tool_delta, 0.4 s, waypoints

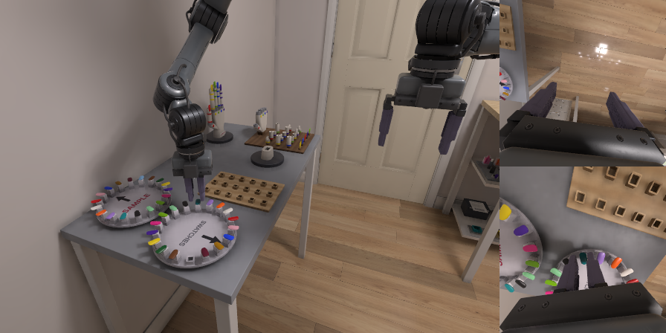R -150 413 617, 0 100 0, 100 0 6, 19. L 308 212 488, 0 100 0, 92 0 -40, 94. Base. Camera 477, -1 47 88, 100 2 0

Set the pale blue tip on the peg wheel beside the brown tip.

R566491492500500518509 L500500500 B500500500
